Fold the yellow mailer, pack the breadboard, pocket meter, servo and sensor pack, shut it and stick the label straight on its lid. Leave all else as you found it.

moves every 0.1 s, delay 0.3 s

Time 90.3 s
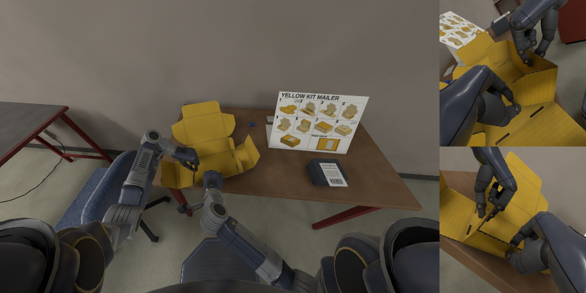C552 R488653319497592539494460592000t515541622i517552623m506545562r490543556l478542551e555633229 L470656336525595483403525497000t515459623i517448625m506456565r490459557l478459552e426624272 E500552

hold
hold
hold
Ri506473483
R502499499
hold
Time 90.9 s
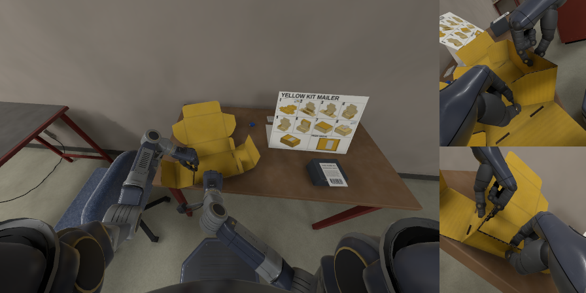C552 R488653319497592539494461592000t515541622i517552623m506545562r490543556l478542551e555633230 L470656336525596484403525497000t515459623i517448625m506455563r489457556l478458551e426624272 E500552

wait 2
Lt502483493i503519491
Lt499500500i500501500
Lt500502500i499499500
Lt499502500i498498500
Lt500503499i500497499
Lt500507500i499491499m500500502r500501502l500501501
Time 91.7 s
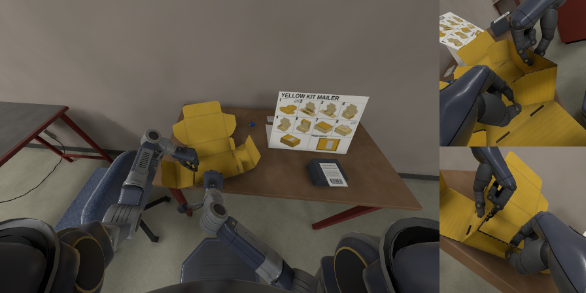C552 R489653319497592539494461592000t515541622i517552623m506545562r490543556l478542551e555633229 L470656336525596484403525497000t516460624i518447626m506455563r489457556l478458551e426624272 E500552

Lt500514500i499485499m500503504r501504504l501502505
Lt500511501i499488500m500500505r500501505l501501503
Lm500500503r500501503l501502503
Lm500500502r500499504l501502503
L501497497501497501500m500500506
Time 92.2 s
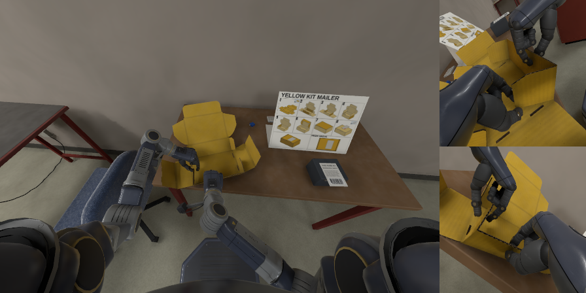C552 R489653319497592539494461592000t515541622i517552623m506545562r490543556l478542551e555633229 L470656336525595484403525498008t515469624i516437625m506456565r490459558l478459553e426624272 E500552

L500492495503491504500r500499503
L499488493504487505500r500500502l500500502
Rt507528485i506474484 L499487491505486506500m500500502
L500488492505486506500r500501501
L500488492505486506500r500501501l500499501
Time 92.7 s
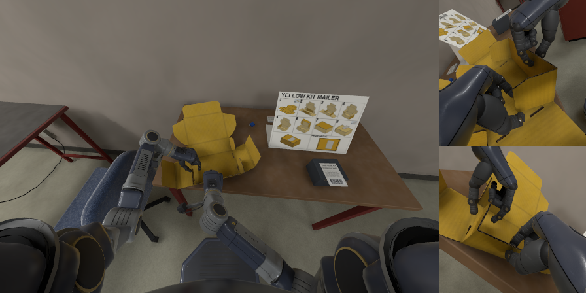C552 R489653319497592539494461592000t515541622i517552623m506545562r490543556l478542551e555633229 L470655335523596487403522492017t515476624i515431625m506457573r490459564l479462558e427625269 E500552

L499490488504488505500t500496500i500503500r500501501
L499495481503492503500
L499499482502496502500t500496500i500503500
Li500503500
L500500498t500492498i500507498m500500499r500500499l501500499
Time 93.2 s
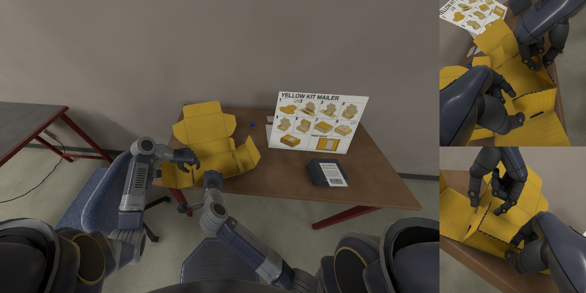C552 R488653319497592539494461592000t515541622i517552623m506545562r490543556l478542551e555633230 L469648331515599501406514469016t515475624i515431625m506457574r490460566l478461560e432631256 E500552

Lt499499500i499501500m500499500r499500500l501500500
L501499499500500500500t500498501i500502501r500500501
Lm500500501r500500501
Lt500497500i500504500
Lt500495500i500505500
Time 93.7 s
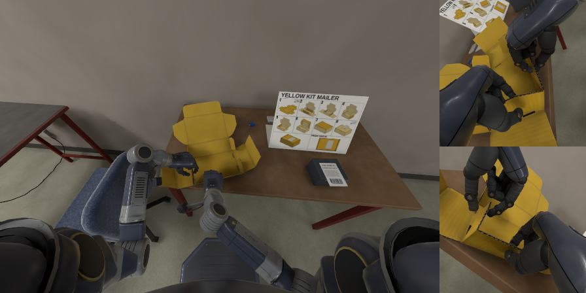C552 R489653319497592539494461592000t515541622i517552623m506545562r490543556l478542551e555633230 L468648327513599503407513466006t515468623i515437624m506457574r490460566l479461559e435632250 E500552

L500500499t500495500i501505500
Lt500495500i501505500
Lt500495500i501505500
Lt499495500i500505500
Lt499495500i500505500
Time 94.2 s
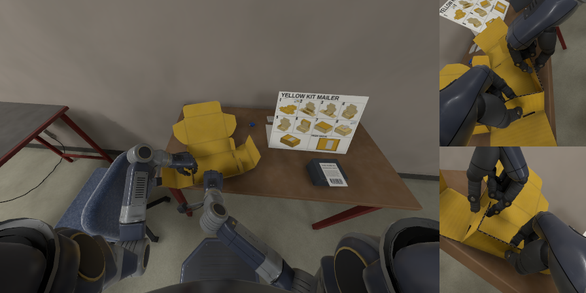C552 R489653320497592539494461592000t515541622i517552623m506545562r490543556l478542551e555633230 L468648327513599503407513466000t515464625i516441626m506456575r490460566l479461560e435632250 E500552

Lt501486494i502514494m500500498r500500498l500500499
Lt504473486i506527485m500500497r500500497l500500497
Lt506465479i508534478m500500497r500500497
Lm500500497r500500497l501500497
Lm500500497r500500497
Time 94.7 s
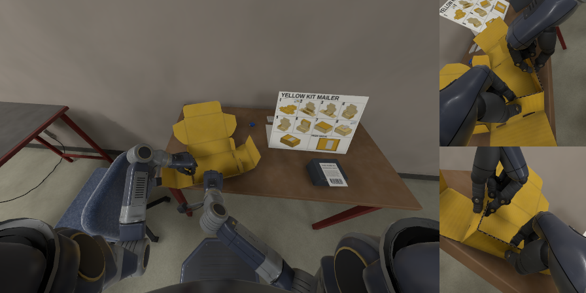C552 R488653319497592539494461592000t515541622i517552623m506545562r490543556l478542551e555633230 L468648327513599503407513466000t515460625i516446626m506456574r490460566l479461560e435632250 E500552

Lm500500497r500500497l501499498
Lm500500497r500500497l500500498
hold
Lt506466481m500500497r500499497l500500498
hold
L501498499m500500497l500499498
hold
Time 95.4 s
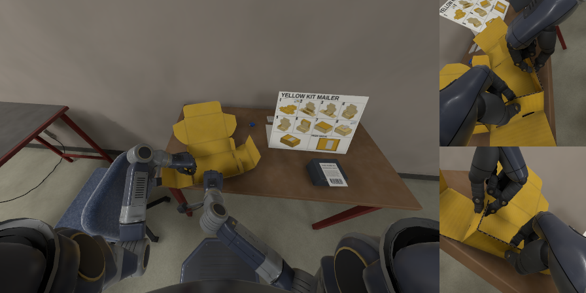C552 R488653319497592539494461592000t515541622i517552623m506545562r490543556l478542551e555633230 L468648327513599503407513466000t515458623i517447625m506456567r490460559l479461554e436632250 E500552

Lm500499498r500499499l500499499
hold
hold
Lr499499499l500499499
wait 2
R500500498500503500500 L501499500500503500500
R499500496500506500500 L502499501500507500500
R499500496500508500500 L502499502500508500500
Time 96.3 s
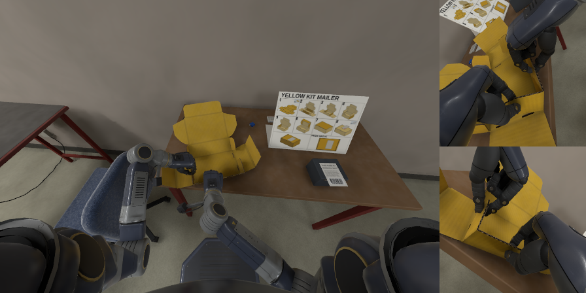C552 R489653319497592539494461592000t515541622i517552623m506545562r490543556l478542551e555633230 L468648327513599503407513466000t515458623i517447625m506455563r490458556l478458551e435632250 E500552

R500501496500508500500e509501543 L502499502500508500500
R501501496499508499500e507499545 L503499502500508500500
R502500496499508499500e502496540 L504499502500508500500
R500499496500508500500e497495532 L503499501500508500500
R500500497500508500500 L503499501500507500500
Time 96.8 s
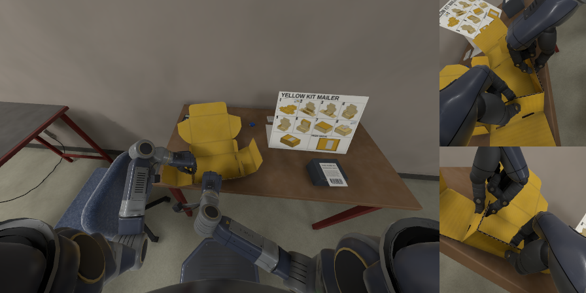C552 R488653318501592540504460592000t515541622i517552623m506545562r490543556l478542551e558634242 L469648328513599502404513476000t515458623i517447625m506455563r490458556l478458551e433631255 E500552

R500500497 L502499501500504500500
R500499498t505527485i506473483
hold
hold
R501498503495500500500 L500501503499500500500
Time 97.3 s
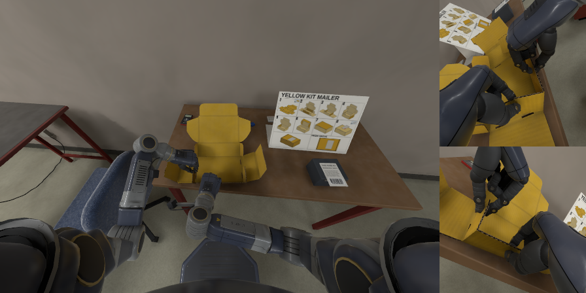C552 R488653317506592539516460590000t516541622i517552623m506545562r490543556l478542551e557632257 L470648329513599500402513488000t515458623i517447625m506455563r490458556l478458551e430629259 E500552

R501497508491500500500 L500503508498500500500
R500496510489500500500 L501504510497500500500
R500496510489500500500 L501505509497500500500
R501496509489500501500 L500506508498500500500
R501497508490500501500 L500506507498500500500
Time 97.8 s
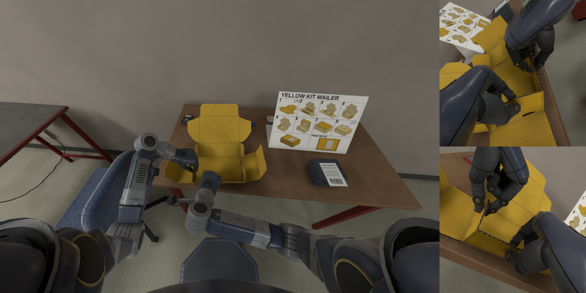C552 R488652318507594533516467593000t515541622i517552623m506545562r490543556l478542551e556631261 L470649331514599498402513488000t515458623i517447625m506455563r490458556l478458551e429629262 E500552

R500500504493500500500 L501504504
R500503501 Lt505474487i505526486r500499500
Lt502491497i502509497
R501502499 Lt500501500i500499500r500501500
Lt500502500i499498500r500501500
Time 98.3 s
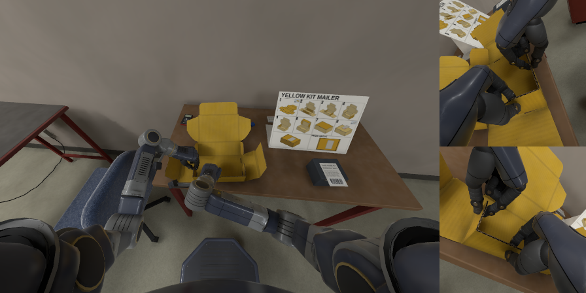C552 R488652322506599514516485598000t515541622i517552623m506545562r490543556l478542551e554629268 L470651335514599493402513488000t515458623i517447625m506455563r490458556l478458551e428627266 E500552

Lt500503500i499497500
Lt500504500i499497500
Lt500513500i499488499m500502503r500501502l501502504
Lt500516501i499485500m500503505r500501506l500501503
Lm500501507r500501505l501502505
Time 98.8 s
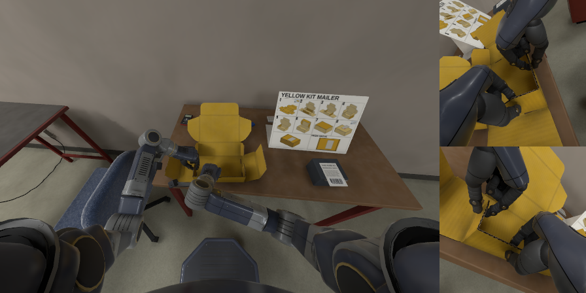C552 R488652322506599514516485598000t515541622i517552622m506545562r490543556l478542551e554629268 L470651335514599494402513488000t515461624i516444625m506455563r490458556l478458551e428627267 E500552

Lm500500504l500501503
Li500498500m500499505r500500502
Lm500500502r500500502l500500502
Lm500500502r500500502
Lm500499502r500500502l501500502
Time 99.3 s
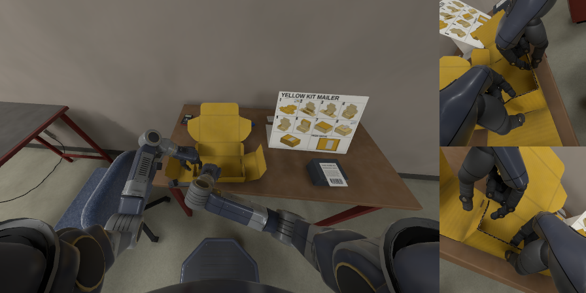C552 R488652322506599514516485598000t515541622i517552622m506545562r490543556l478542551e554629268 L470652335514599494402513488020t515477625i515429625m506457570r490460561l478461556e428627266 E500552

L500496499501500501500r500500502l501500502
L500481499505500501500r500500502
L499467500510500502500
L498466507513500503500e492496505
L497472517514501503500
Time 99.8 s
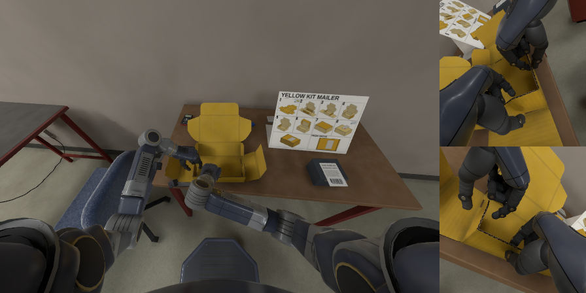C552 R488652322506599514516485598000t515541622i517552622m506545562r490543556l478542551e554629268 L470650335513599495402512488021t515478625i515428625m507456574r490460565l479461559e428627266 E500552

L495482528515501502500
L495489535515500502500
L495493536513500502500
L496494531512500502500
Rt507528486i506474484 L497496518508500501500
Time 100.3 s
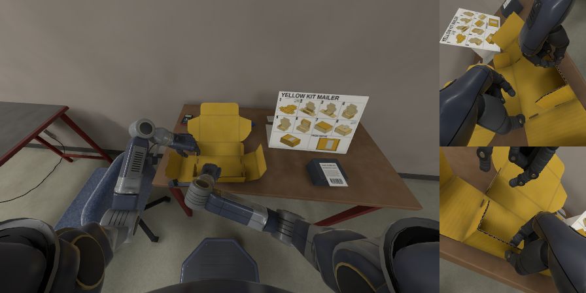C552 R488652322506599514516485598000t515541622i517552622m506545562r490543556l478542551e554629269 L468636345509597521401511492021t515478625i515428625m507456574r490460566l479461559e424624270 E500552

L499498505
hold
hold
R500504499 L501513514
R500505499 L500526527
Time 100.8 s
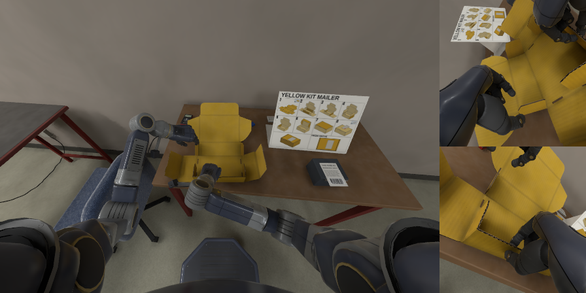C552 R488652322506599514516485598000t515540622i517552622m506545562r490543556l478542551e554629268 L466634357507594534401510493021t515478625i515428625m507456574r490460566l479461559e423621275 E500552

R501505501 L500529527
R501505503 L500526521
R501505503 L500524515
R501505502 L501522509
R501505501 L501516501
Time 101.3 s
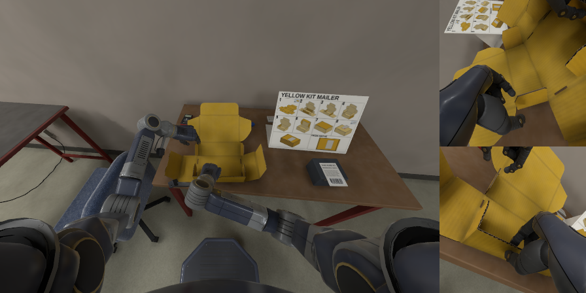C552 R488652323506599515516485598000t515541622i517552622m506545562r490543556l478542551e554629268 L466644366507594533401510493021t515478625i515428625m507456574r490460566l479461559e424619279 E500552

L501510492
L501504485
L501503480500500500500
L501505478500501499500
L501507478498501498500m499501502
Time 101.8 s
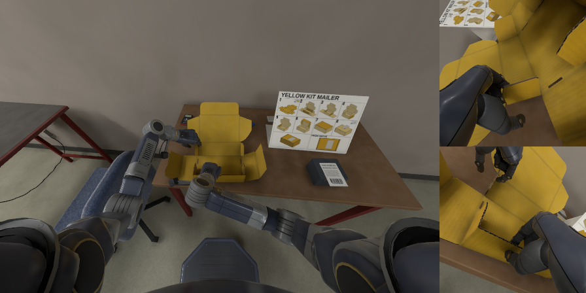C552 R488652324506599514516485598000t515541622i517552622m506545562r490543556l478542551e554628269 L466652368507594534401510493021t515478625i515428625m507456573r490460566l479461559e426620279 E500552

L501508481493501498500
L501508484489501500500m499500503
L500508486487500501500m500500504
L500508487486500501500
L500508487486500501500m500500504
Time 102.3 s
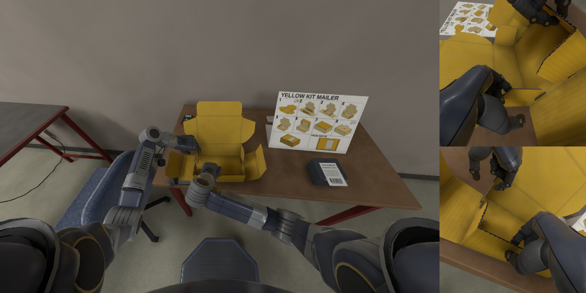C552 R488652324506599515516485598000t515541622i517552622m506545562r490543556l478542551e554629270 L467652358511595530401514493021t515478625i515428625m506457572r490460566l479461559e427624272 E500552

L501508488486500501500m500499504
L501508488486500500500m500499504
L501507488486500500500
L502504485489500496500
L504502482492500492500e499504492
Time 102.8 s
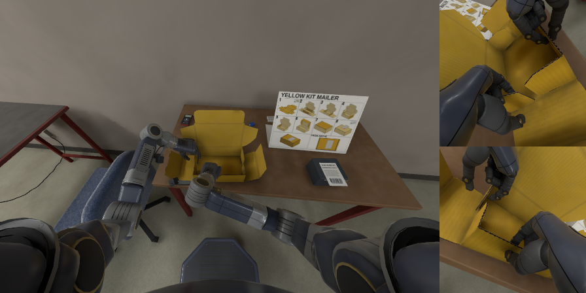C552 R488652324506599515516485598000t515541622i517552622m506545562r490543556l478542551e554628270 L467654351511599507401511491021t515478625i515428625m506457574r490460566l479461559e426623275 E500552

L505503483493499492500
L504503487493499495500
L503505492495500497500m500500499
L501506497m500500498
hold
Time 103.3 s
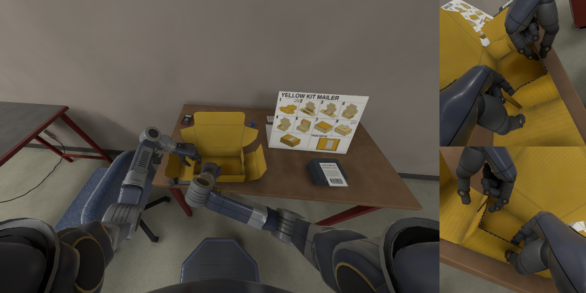C552 R488652324506599514516485598000t515541622i517552622m506545562r490543556l478542551e554628269 L469655342521597492403520488021t515478625i515428625m506457577r490460566l479461559e426623273 E500552

hold
Lm500500499r500501501
hold
L500504499497500501500t501494500i500504500r500500501
R500505501 L501504498494500501500i500511500
R500505502 L501503498491500501500t500494500i499505500
Lt500494500i500505500
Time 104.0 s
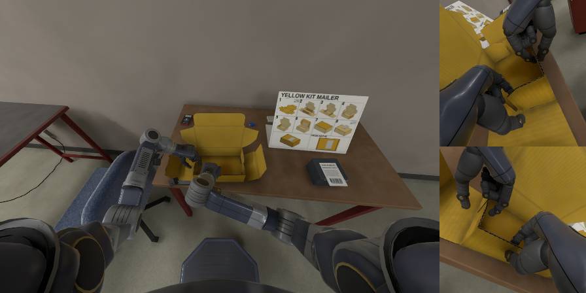C552 R488652324506599515516485598000t515541622i517552622m506545562r490543556l478542551e554628270 L469656341523597490403522488021t515478625i515428625m506456574r490460566l479461559e426624273 E500552

Lt500495500i501506500
Lt500494500
Lt500494500i501506500
Lt499494500i500506500
Lt500494500i500506500
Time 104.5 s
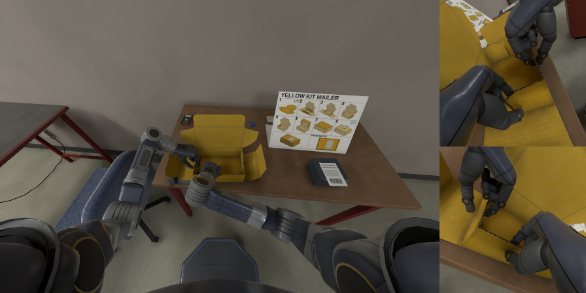C552 R488652325506599514516485598000t515541622i517552622m506545562r490543556l478542551e553628270 L469655341522596484403520487006t515468625i516439626m506457574r490460566l479461559e426623275 E500552

Lt500494500i501506500
Lt501495498i501506498
Lt502482492i503519492m500500498r500500498l500500499
R501505500 Lt504469484i506530483m500500497r500500497l500500497
Lt505464480i505535478m500500497
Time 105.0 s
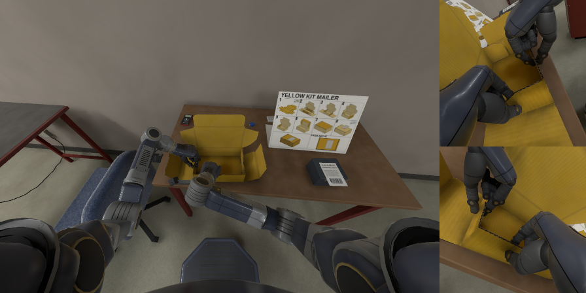C552 R488652325506599514516485598000t515541622i517552622m506545562r490543556l478542551e553628270 L469655341522596484403520487000t515461625i516445626m506457574r490460566l479461559e426623275 E500552

Li502535477m500500497r500500497l501499497
Li506535478m500500497
Lt507466481m500500497r500499497l501499498
Li507534478m500500497r500499497l500500498
hold
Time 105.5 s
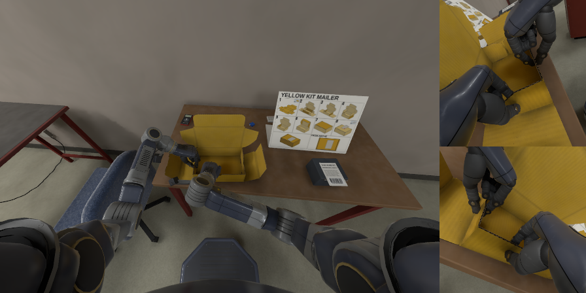C552 R488652325506599515516485598000t515541622i517552622m506545562r490543556l478542551e553628270 L470656340522596483403520487000t514458624i517448625m506456570r490460561l479460556e426623275 E500552

Lt508466481m500500497r500499497l500500498
hold
Li507534479m500500497l500499498
hold
Lm500499498r500499499l500499499
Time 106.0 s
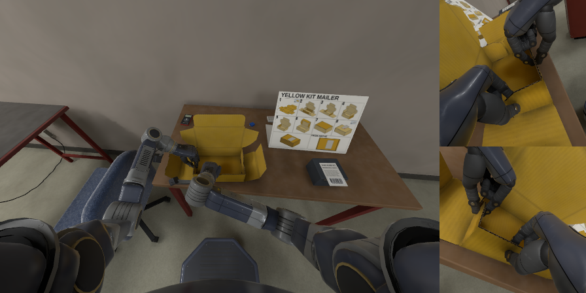C552 R488652325506599515516485598000t515541622i517552623m506545562r490543556l478542551e553628270 L469656340522596483403520486000t514458624i517448625m506456566r490458557l478459552e426623275 E500552

Rt507526487
Rt503513495i502487494
Rt500499500i500500501
Rt500498500i500501500
R501505499t500497500i500502500
Rt500497500i500503499
Rt500488501i499511501m500499503r500498502l500499502
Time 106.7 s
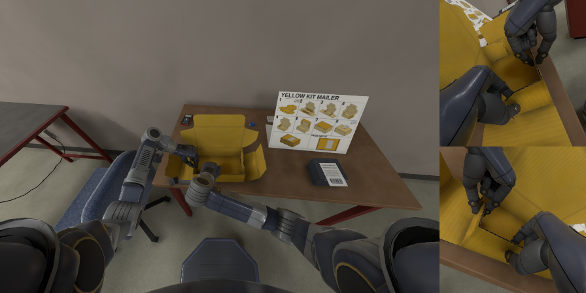C552 R488653325506599514516485598000t515540622i517554624m506545562r490543556l478542551e553628270 L470656340522596483403520486000t514458624i517448625m506455563r490457556l478458551e426623274 E500552

Rt500485502i499517502m500499504r500499504l501498503
Ri499512502m500497506r500497505l501498506
Rt500493501i499506501m500500507r500499506l500499504
Rm500501507r500500504l500500502 Lt509466481
Ri500501500m500501506r500501503l500500502
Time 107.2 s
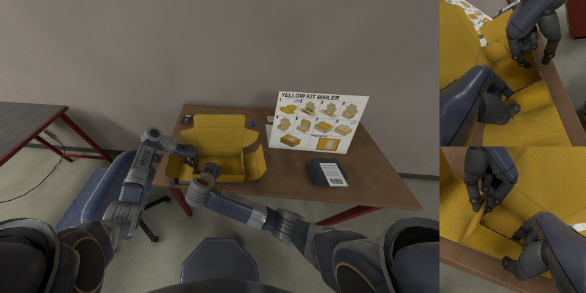C552 R488654324506599514516485598015t515526624i516568625m506544566r490542559l478540553e554628269 L469656340522596483403520486000t514458624i517448625m506455563r490457555l478458551e426623274 E500552

Ri500501500m500501505r500500502
R501501500m500501506r500500502
R501499499m499501506l501500501
R501498498m499502506r500500501
R501497498l500500501
R501497499
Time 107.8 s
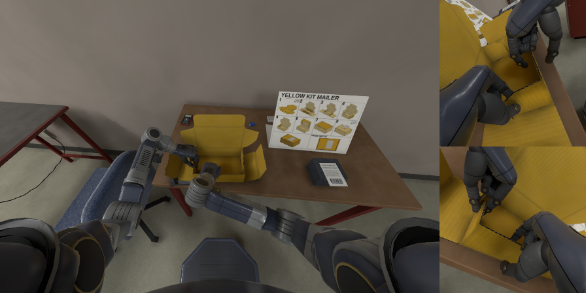C552 R488653324506599515516485598021t515521624i515572625m507543572r490541565l478539558e554628269 L469656340522596483403520486000t514458624i517448625m506455563r490457555l478458551e426623274 E500552

R500498499
Rm500500499
Rm500500498 Lt510466481
hold
R502491499501495501500m500499498
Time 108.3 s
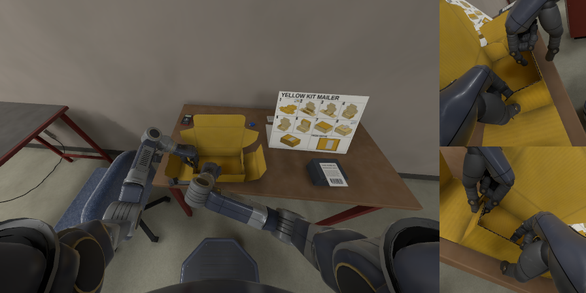C552 R488652324506599514516485598022t515521624i515573625m506545578r490541566l478539559e553628269 L469656340522596483403520486000t514458624i517448625m506455563r490457555l478458551e426623274 E500552

R504477498502488502500
R506469497503484503500e516503490
R508469497503483504500
R513474499502483504500
R520479501502483503500
R526483503502482503500
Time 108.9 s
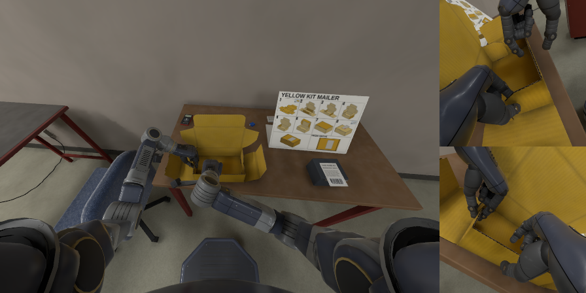C552 R489644323501598517502483598021t515521624i515572625m506544575r490541566l478539559e557629266 L469656340522596483403520486000t514458624i517448625m506455563r490457555l478458551e426623274 E500552

R530486504503482504500t500499500i500501500
R532488505503483504500t500497500i500503500
R532488506503483503500
R532488507503483503500
R533488506503483503500
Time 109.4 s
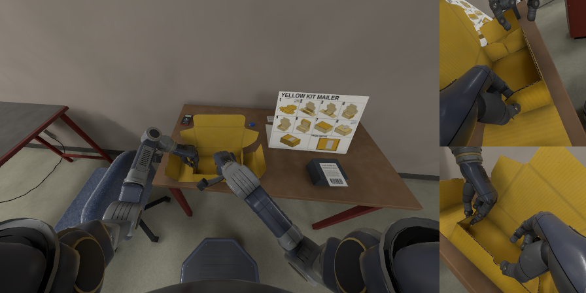C552 R500633324488597519471478593021t515521624i515572625m506544575r490541566l478539559e561633246 L469656340522596483403520486000t514458624i517448625m506455563r490457555l478458551e426623274 E500552

R533489505503482503500
R532489505503482503500e528496517 Lt511466481
R531490506503482504500
R531493506502482504500
R532496508502482504500
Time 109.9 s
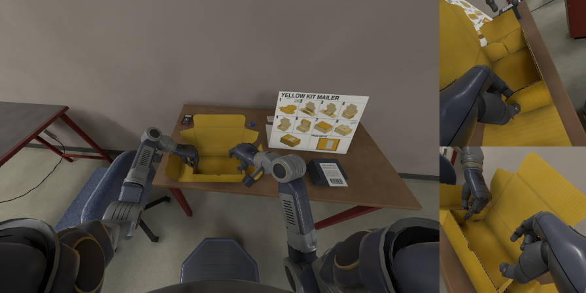C552 R517626328476595519445470578025t515519624i515575625m506544575r490541566l478539559e560634241 L469656340522596483403520486000t514458624i517448625m506455563r490457555l478458551e426623274 E500552

R534498509502482504500
R535503511502483504500
R536507512503483503500
R537510513503482503500
R536512514502482503500
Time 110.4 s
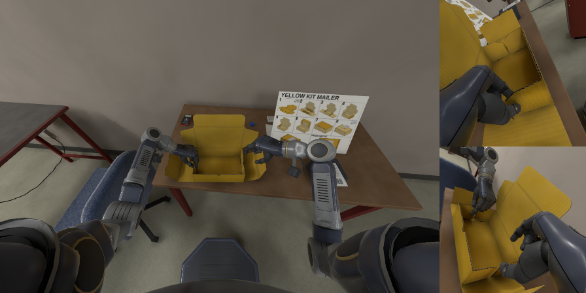C552 R534623332464592513425463554025t515519624i515575625m506544575r490541566l478539559e578629251 L469656340522596483403520486000t515458624i517448625m506455563r490457555l478458551e426623274 E500552

R536513515502483503500
R535513514503483503500e522474528
R526509510502488503500e516479522
R511504504501495501500
R501501500
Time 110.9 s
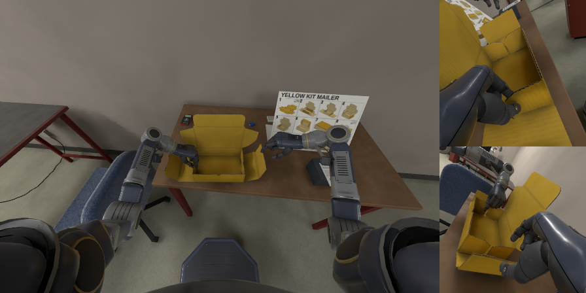C552 R554628339455589504414456525025t515519624i515575625m506544575r490541566l478539559e591619263 L469656340522596483403520486000t515458624i517448625m506455563r490457555l478458551e425623274 E500552

hold
hold
hold
hold
R499500499
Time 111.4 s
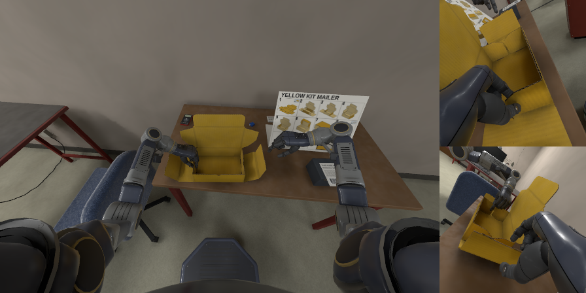C552 R561631342453588501413453514026t515519624i515575625m506544575r490541566l478539559e595614268 L469656340522596483403520486000t515458624i517448625m506455563r490457555l478458551e425623274 E500552

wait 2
R499502499500500501500 Lt512466480i508534479
R499515499500500504500t501498500i500502500
R500528499499500508500t501496500i500504500
R500532499499500509500t500496500
R499527499500500508500t500496500i500503500
R492517498501498506500i500502500
